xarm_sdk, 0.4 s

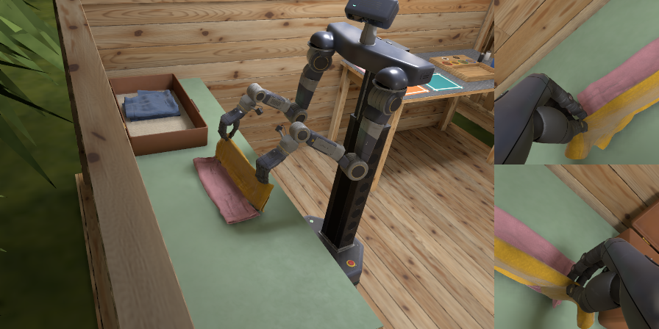R 512 -224 153, 7 0 -100, 100 -7 7, 2, tips 16 41 123, 22 58 126, 5 58 125, -12 52 122, -28 54 109. L 525 102 157, 7 0 -100, -99 7 -7, 0, tips 15 -40 125, 21 -55 127, 1 -52 125, -13 -47 122, -28 -49 109. Base. Camera 1305 1208 1165, -44 -69 -58, -87 48 9
right.set_servo_cartesian([511.9, -224.0, 153.3, 176.2, 0.0, 86.1])
right.set_gripper_position(14)
right.move_thumb(15.8, 41.3, 123.1)
right.move_index(22.0, 57.8, 125.6)
right.move_middle(4.6, 58.1, 124.8)
right.move_ring(-12.5, 51.8, 121.7)
right.move_little(-27.8, 53.8, 109.2)
left.set_servo_cartesian([525.4, 102.1, 156.9, -175.9, 0.2, -94.1])
left.set_gripper_position(0)
left.move_thumb(15.2, -39.8, 125.3)
left.move_index(21.2, -55.4, 127.0)
left.move_middle(1.1, -52.0, 125.4)
left.move_ring(-12.6, -47.5, 122.1)
left.move_little(-27.9, -49.2, 109.4)
base.move(0.0, 0.0, 0.0)

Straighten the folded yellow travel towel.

right.set_servo_cartesian([490.1, -221.8, 132.7, 172.7, -0.3, 86.1])
right.set_gripper_position(3)
right.move_thumb(21.6, 81.6, 97.2)
right.move_index(19.1, 32.5, 113.3)
right.move_middle(5.0, 45.5, 119.0)
right.move_ring(-12.4, 52.2, 121.6)
right.move_little(-27.6, 54.6, 109.1)
left.set_servo_cartesian([500.6, 105.0, 135.5, -172.6, 0.1, -94.1])
left.move_thumb(22.1, -87.4, 95.0)
left.move_index(18.3, -24.3, 111.2)
left.move_middle(5.0, -39.0, 118.1)
left.move_ring(-12.6, -47.4, 122.0)
left.move_little(-27.8, -49.4, 109.4)
base.move(0.1, 0.0, 0.0)
